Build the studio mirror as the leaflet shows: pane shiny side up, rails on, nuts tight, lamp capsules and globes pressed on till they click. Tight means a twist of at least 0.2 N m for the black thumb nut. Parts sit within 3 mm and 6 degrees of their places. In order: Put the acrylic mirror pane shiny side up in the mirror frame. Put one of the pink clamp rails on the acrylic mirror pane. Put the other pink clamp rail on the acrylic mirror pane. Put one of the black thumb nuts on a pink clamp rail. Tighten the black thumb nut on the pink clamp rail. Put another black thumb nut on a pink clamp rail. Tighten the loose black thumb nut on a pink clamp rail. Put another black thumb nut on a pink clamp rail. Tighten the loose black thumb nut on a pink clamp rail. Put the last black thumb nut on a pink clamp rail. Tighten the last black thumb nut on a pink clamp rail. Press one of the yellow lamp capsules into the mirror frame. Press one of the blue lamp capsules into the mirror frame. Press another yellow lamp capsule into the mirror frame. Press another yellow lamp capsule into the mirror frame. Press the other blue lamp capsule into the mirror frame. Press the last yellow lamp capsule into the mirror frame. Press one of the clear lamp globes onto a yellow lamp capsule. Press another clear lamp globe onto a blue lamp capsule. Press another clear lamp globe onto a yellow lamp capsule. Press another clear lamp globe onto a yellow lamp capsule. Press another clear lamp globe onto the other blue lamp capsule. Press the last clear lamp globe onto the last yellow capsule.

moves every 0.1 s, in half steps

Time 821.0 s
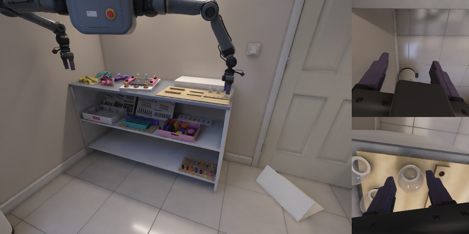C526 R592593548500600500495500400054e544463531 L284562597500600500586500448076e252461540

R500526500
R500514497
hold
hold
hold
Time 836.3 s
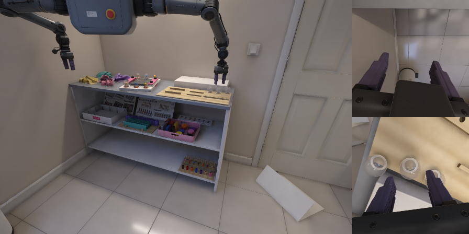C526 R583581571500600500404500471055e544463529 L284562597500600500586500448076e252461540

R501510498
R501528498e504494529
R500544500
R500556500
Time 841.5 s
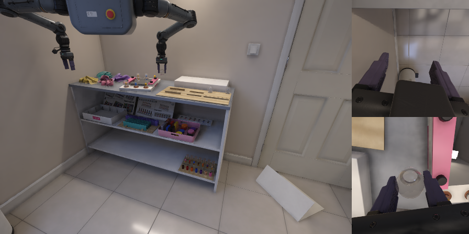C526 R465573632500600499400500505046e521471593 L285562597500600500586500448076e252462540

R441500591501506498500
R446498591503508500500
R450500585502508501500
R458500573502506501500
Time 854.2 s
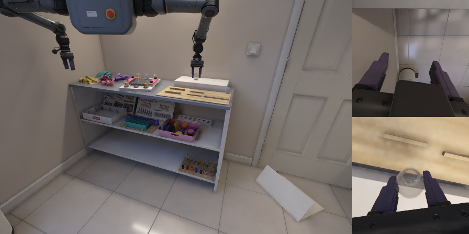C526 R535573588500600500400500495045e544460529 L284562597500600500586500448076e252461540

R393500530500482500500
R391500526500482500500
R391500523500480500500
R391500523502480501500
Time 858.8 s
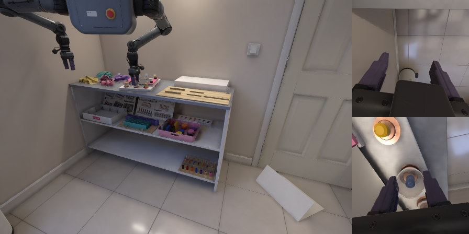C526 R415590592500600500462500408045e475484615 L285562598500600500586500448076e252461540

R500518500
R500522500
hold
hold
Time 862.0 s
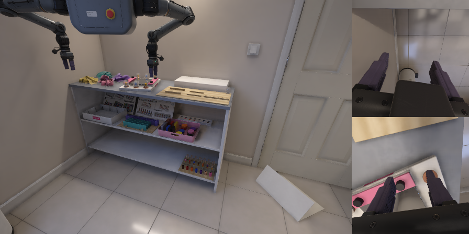C526 R452573595500600500462500408055e517466598 L284562597500600500586500448076e252461540

R606502502e593498392
R608502500e582500384
R608500500e567496383
R607500497
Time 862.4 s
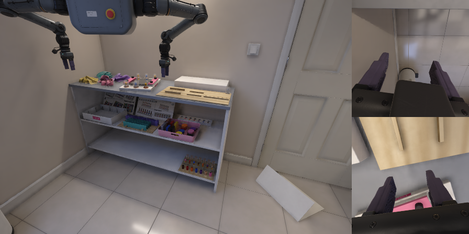C526 R479573595500600500462500408055e536465573 L284562597500600500586500448076e252461540

R607500494
R607500494
R606502492
R606500492
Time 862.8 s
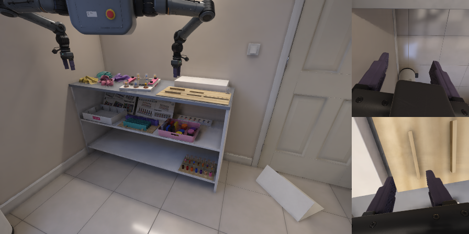C526 R503573594500600500462500408055e543463550 L284562597500600500586500448076e252462540

R606500489
R605500486
R605500483
R606500484
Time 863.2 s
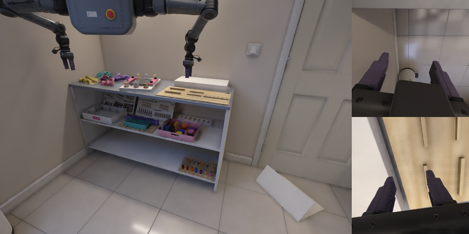C526 R523573592500600500462500408055e545462534 L284562597500600500586500448076e252462540

R606500482
R605500479e497500466
R602500476e497502473
R603500475e499502484
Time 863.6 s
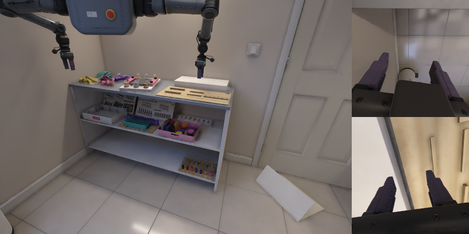C526 R547573587500600500462500408055e544461526 L284562597500600500586500448076e252462540

R603500475e498500489
R603500472e501502498
R602500469e503500507
R601500468e502498514
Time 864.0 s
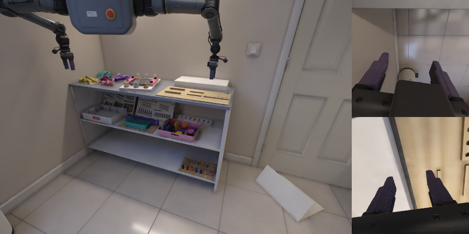C526 R572573580500600500462500408055e544461526 L284562597500600500586500448076e252461540

R601500468e504504522
R596502467
R586504472
R574508474
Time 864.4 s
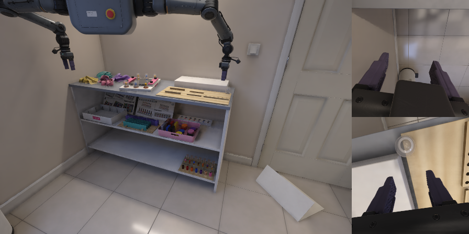C526 R591573574500600501462500407055e545462532 L285562597500600500586500448076e252461540

R561520479
R548532485
R527534492
R510528497
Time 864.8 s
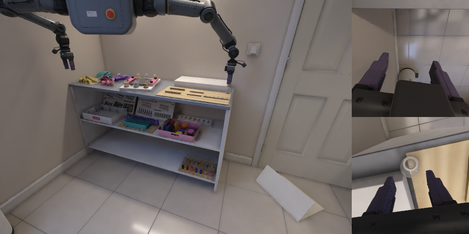C526 R601579571500600500462500407055e544465543 L284562597500600500586500448076e252461540

R501518498
hold
hold
hold
hold
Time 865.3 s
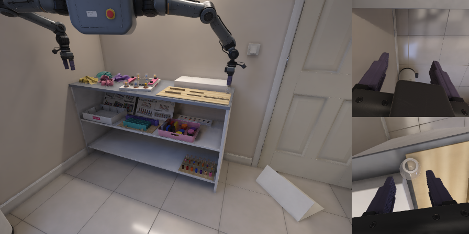C526 R601581571500600500462500407055e544466545 L284562597500600500586500448076e252461540

R501518498
R503538500
R499552502
R499554502e490546525
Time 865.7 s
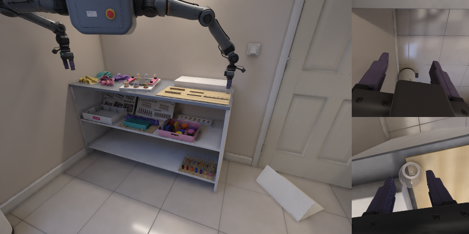C526 R601590571500600500462500407055e543470549 L284562597500600500586500448076e252461540

R498546499e491544516
R500532497e493532507
R500514500500500500500
hold
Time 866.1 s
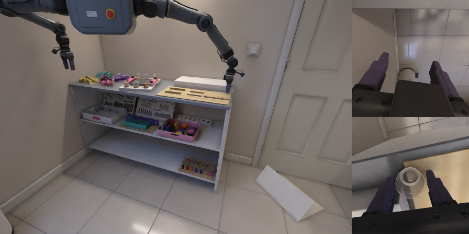C526 R601596571500600500462500408055e541477552 L284562597500600500586500448076e252461540

hold
hold
R500500500500500500460
R500500500500500500460
R500500500500500500460
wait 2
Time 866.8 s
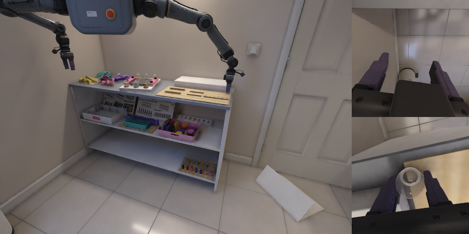C526 R601596571500600500462500408046e541477552 L284562597500600500586500448076e252461540

R500500500500500500490
R500500500500500500490
R500500500500500500490
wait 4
R502478501
R502452501
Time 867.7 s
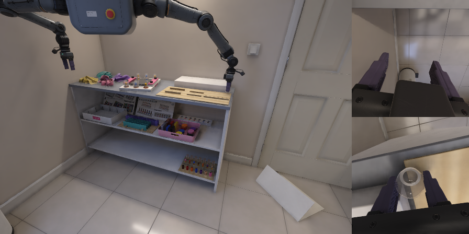C526 R601592571500600500462500408045e541476551 L284562597500600500586500448076e252461540

R503428500
R494418501
R473424508
R451440517
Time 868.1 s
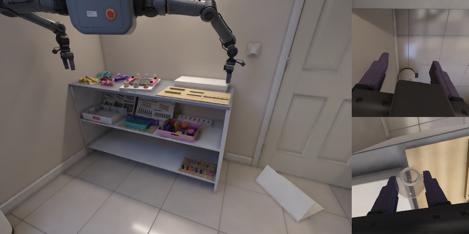C526 R599577572500600500462501408045e544464540 L285562597500600500586500448076e252461540

R428466525
R414488532
R401498536
R396500537
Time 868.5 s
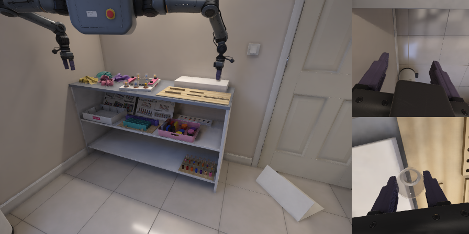C526 R581573578500600500462500408045e545459530 L284562597500600500586500448076e252461540

R394500536
R393500535e500502490
R390500531e499506494
R390500528
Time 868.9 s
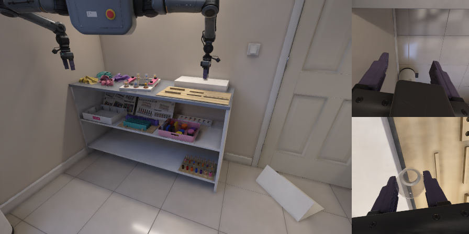C526 R554573586500600500462500408045e544459527 L284562597500600500586500448076e252462540

R391500526
R391500523
R390500521
R390500518
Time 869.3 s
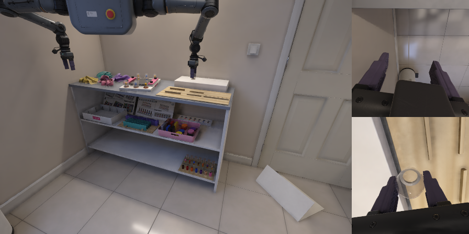C526 R530573591500600500462500408045e545460532 L284562597500600500586500448076e252462540

R391500516500500500500
R390500513
R387500511
R387500508
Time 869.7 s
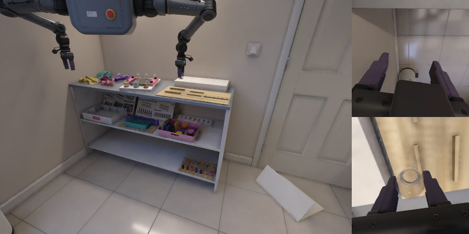C526 R505573593500600500462500408045e544463543 L284562597500600500586500448076e252462540

R389500505e487518581
R388502502
R388500502
R389500495
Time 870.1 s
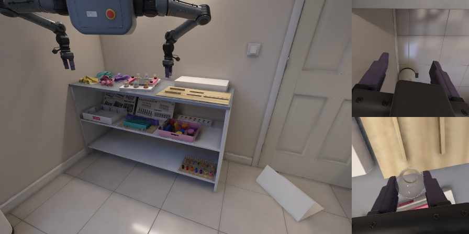C526 R480573593500600500462500408045e540467562 L284562597500600500586500448076e252462540

R389500495
R388500492
R389500491e424532608
R395500490e416528602
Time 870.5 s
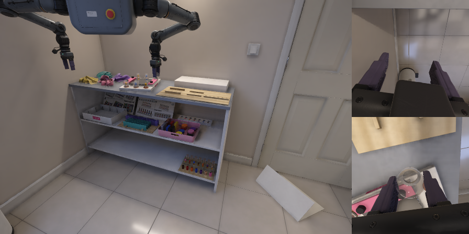C526 R456573591500600500462500408045e526475586 L284562597500600500586500448076e252461540

R411502491
R425504491
R437512492e427506559
R446520494e431504549
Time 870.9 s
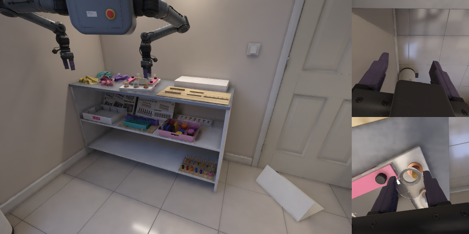C526 R440575589500600500462500408045e509479601 L284562597500600500586500448076e252461540

R465524497e458514524
R485524497e482518505
R496514499
hold
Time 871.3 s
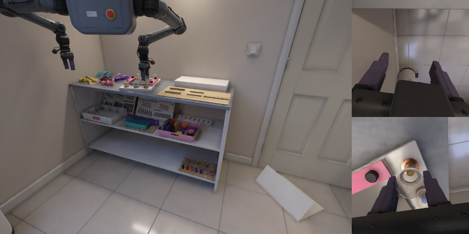C526 R436579589500600500462500408045e503482605 L284562597500600500586500448076e252461540

R500500500
hold
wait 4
R500522500
R499540502
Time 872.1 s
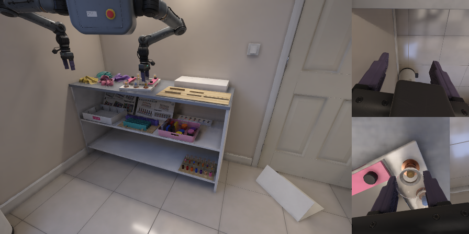C526 R436582589500600500462500408045e503483604 L284562597500600500586500448076e252461540

R497540500
R500532500500496500500
R500522500500484500500
R500512500502470501500
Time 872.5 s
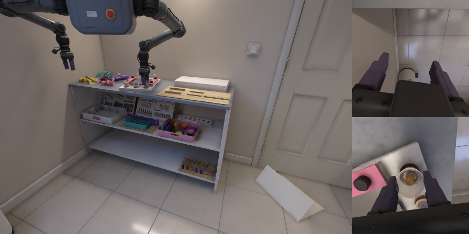C526 R436588589500600500470500405045e502487603 L284562597500600500586500448076e252461540

R500504500502464501500e494492505
R500502500500462500500
R500502500500462500500
R501504498500464500500
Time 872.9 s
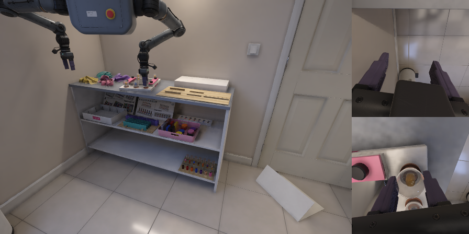C526 R436589589500600500495500400045e501486604 L284562597500600500586500448076e252461540

R500502500500478500500
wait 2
R500500500500500500500
hold
R500506500
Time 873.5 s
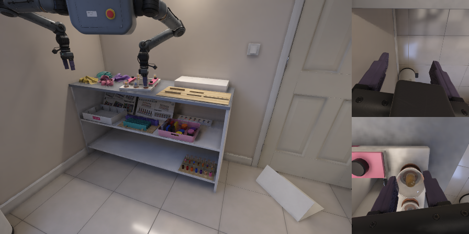C526 R436589589500600500505500400045e500486604 L284562597500600500586500448076e252461540

R500512500
R500512500
R500518500
R500522500
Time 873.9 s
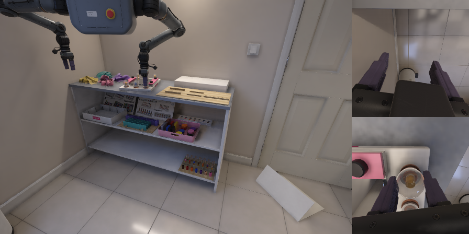C526 R436590589500600500505500400046e500486604 L285562597500600500586500448076e252461540

R500522500
R500520500
hold
hold
R500510500
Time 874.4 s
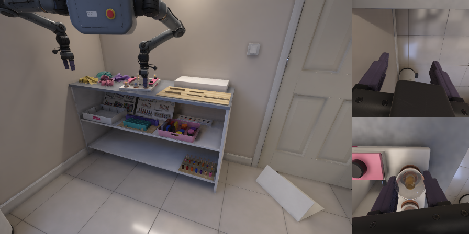C526 R436591589500600500505500400045e500487604 L285562597500600500586500448076e252461540

R500504500
R500500500
R500496500
hold
hold
R500496500500500500510
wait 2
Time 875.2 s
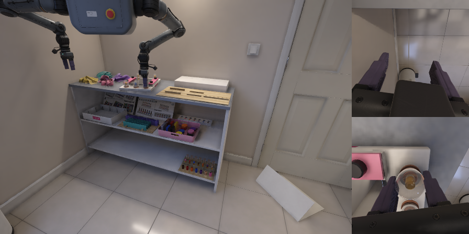C526 R436591589500600500505500400045e501487604 L284562597500600500586500448076e252461540

hold
R500496500
hold
R500500500
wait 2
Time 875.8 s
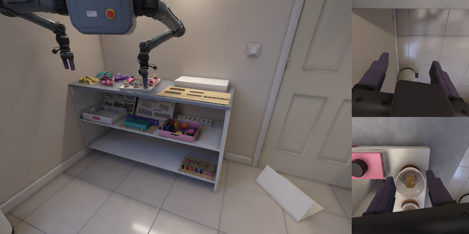C526 R436590589500600500505500400055e501486604 L284562597500600500586500448076e252461540

R500480500
R500456500
R502432501e502456514
R503416502501502498500e500444517
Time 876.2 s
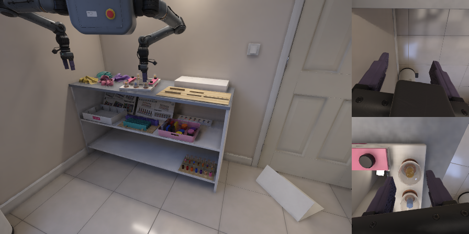C526 R436579589500600500505500400055e501481606 L284562597500600500586500448076e252461540

R510418507501512496500e502446514
R515434510499522494539e499446512
R521458515499530492500e494448513
R525480517497536490500e492452511
